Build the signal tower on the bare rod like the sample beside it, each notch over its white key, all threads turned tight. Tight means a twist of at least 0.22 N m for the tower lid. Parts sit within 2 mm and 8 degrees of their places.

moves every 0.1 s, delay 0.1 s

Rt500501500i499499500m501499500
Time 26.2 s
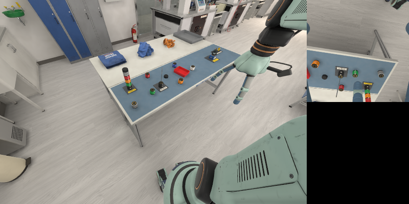C552 R582576328500600501404500471142t500418647i571541647m429541647e542506252

Rt500503500i494497501m506497501
Rt500522506i486492504m514492504
Rt500533507i486492503m514492503
Rt500533505i486492502m514492502
Rt500529501i490494500m510494500
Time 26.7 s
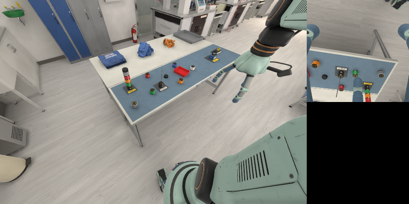C552 R582576328500600501404500471118t500437652i560535650m440535650e542506252

Rt500521499i491495500m509495500
Rt500516497i492495499m508495499
Rt500512496i492495498m508495498
Rt500511494i493496498m507496498
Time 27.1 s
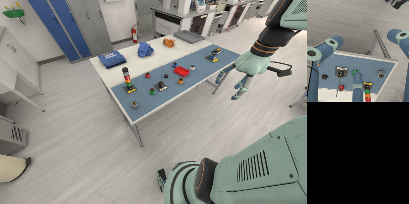C552 R582576328500600501404500471079t500468652i548528650m452528650e542506252

Ri494497498m506497498
hold
hold
Ri499499499m501499499 B501500500
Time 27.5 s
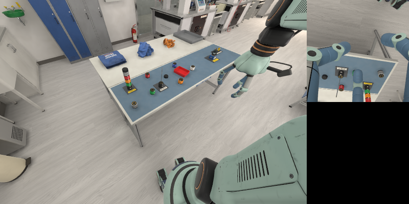C552 R582576328500600501404500471060t500479646i540523647m460523647e542506252

B506498500
B516496500
B528493500
B538491500
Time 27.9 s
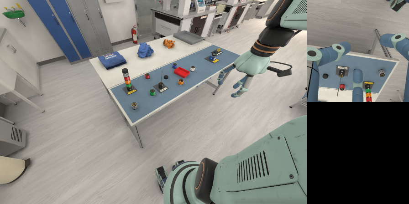C552 R582576328500600501404500471058t500479646i539522646m461522646e542506252

B546489500
B553487500
B558485500
B562484500
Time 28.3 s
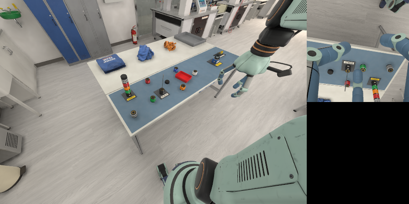C552 R582576328500600501404500471058t500479646i539522646m461522646e542506249

B565484500
B564484500
B560485500
B557486500
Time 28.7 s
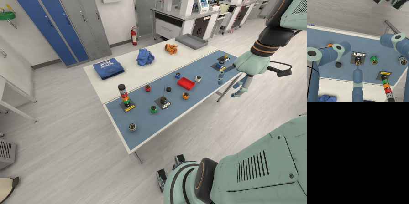C553 R582576328500600501404500471058t500479646i539522646m461522646e543506248

B550488500
B542490500
B534492500
B524494500
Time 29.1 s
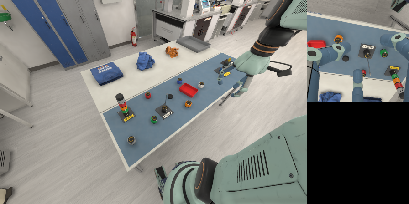C553 R582576328500600501404500471058t500479646i539522646m461522646e542506249

B513496500
hold
hold
hold
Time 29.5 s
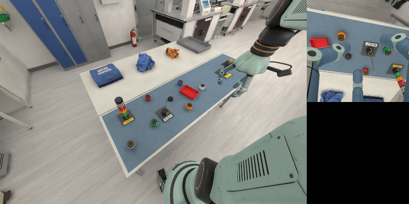C553 R582576328500600501404500471058t500479646i539522646m461522646e542506252

hold
hold
hold
hold
